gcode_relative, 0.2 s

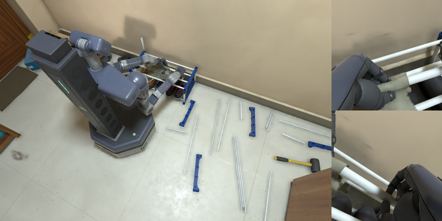R 593 -242 251, 40 4 -91, 92 0 40, 2, tips 18 34 106, 18 58 107, 6 45 63, -10 43 56, -22 42 51. L 588 -110 252, 1 -49 -87, -100 -2 0, 0, tips 15 -37 125, 21 -56 127, 4 -48 124, -12 -47 122, -27 -49 109. Base. Camera -406 -697 1586, 40 26 -88, 46 -89 -5

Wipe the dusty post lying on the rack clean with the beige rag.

T1 G91 G1 X0.2 Y-9.7 Z0.2 A0.0 B0.0 C0.0 S0.0
